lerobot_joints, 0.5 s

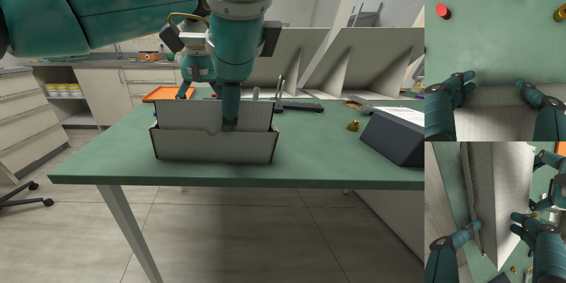R joints 90 39 -73 117 57 -92 98, 461 -27 106, 49 -1 -87, 87 -4 49, 50, tips 0 -33 145, 12 34 146, -12 34 146. L joints 79 15 -39 56 45 -94 123, 615 27 47, 20 -1 -98, -17 -98 -2, 69, tips 0 44 146, 12 -43 146, -12 -43 147. Torso joints 475. Base. Head 0 32. Camera 198 0 200, 85 0 -52, 0 -100 0
{"right_j1.pos": 90.3, "right_j2.pos": 39.0, "right_j3.pos": -73.3, "right_j4.pos": 116.7, "right_j5.pos": 56.6, "right_j6.pos": -92.5, "right_j7.pos": 98.3, "right_grip.pos": 40, "right_thumb_x.pos": 0.0, "right_thumb_y.pos": -33.3, "right_thumb_z.pos": 144.9, "right_index_x.pos": 11.5, "right_index_y.pos": 34.0, "right_index_z.pos": 146.2, "right_middle_x.pos": -11.5, "right_middle_y.pos": 33.5, "right_middle_z.pos": 146.2, "left_j1.pos": 78.7, "left_j2.pos": 14.6, "left_j3.pos": -39.1, "left_j4.pos": 56.3, "left_j5.pos": 44.7, "left_j6.pos": -94.0, "left_j7.pos": 123.1, "left_grip.pos": 55, "left_thumb_x.pos": 0.0, "left_thumb_y.pos": 43.9, "left_thumb_z.pos": 145.6, "left_index_x.pos": 11.5, "left_index_y.pos": -42.7, "left_index_z.pos": 146.4, "left_middle_x.pos": -11.5, "left_middle_y.pos": -42.7, "left_middle_z.pos": 146.6, "t1.pos": 475.0, "forward.pos": 0.0, "left.pos": 0.0, "turn_left.pos": 0.0, "pan.pos": -0.1, "tilt.pos": 31.5}

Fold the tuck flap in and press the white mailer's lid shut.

{"right_j1.pos": 90.1, "right_j2.pos": 38.3, "right_j3.pos": -67.5, "right_j4.pos": 105.5, "right_j5.pos": 75.4, "right_j6.pos": -92.7, "right_j7.pos": 87.2, "right_grip.pos": 40, "right_thumb_x.pos": 0.0, "right_thumb_y.pos": -34.3, "right_thumb_z.pos": 144.9, "right_index_x.pos": 11.5, "right_index_y.pos": 33.6, "right_index_z.pos": 146.2, "right_middle_x.pos": -11.5, "right_middle_y.pos": 31.8, "right_middle_z.pos": 146.2, "left_j1.pos": 78.6, "left_j2.pos": 14.8, "left_j3.pos": -39.1, "left_j4.pos": 56.8, "left_j5.pos": 44.7, "left_j6.pos": -94.2, "left_j7.pos": 123.1, "left_grip.pos": 56, "left_thumb_x.pos": 0.0, "left_thumb_y.pos": 44.0, "left_thumb_z.pos": 145.5, "left_index_x.pos": 11.5, "left_index_y.pos": -43.0, "left_index_z.pos": 146.4, "left_middle_x.pos": -11.5, "left_middle_y.pos": -43.1, "left_middle_z.pos": 146.7, "t1.pos": 474.8, "forward.pos": 0.0, "left.pos": 0.0, "turn_left.pos": 0.0, "pan.pos": 0.0, "tilt.pos": 31.5}
